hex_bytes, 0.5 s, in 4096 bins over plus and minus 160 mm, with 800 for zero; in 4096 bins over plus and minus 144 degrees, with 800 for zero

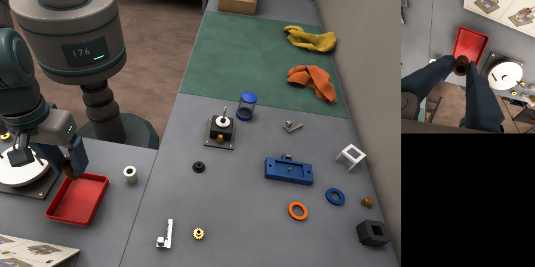R -255 451 280, 1 100 1, -99 0 13, 29. Camera 1390, 5 77 64, 100 -6 0

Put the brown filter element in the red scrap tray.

84285CA1480180080EBC0
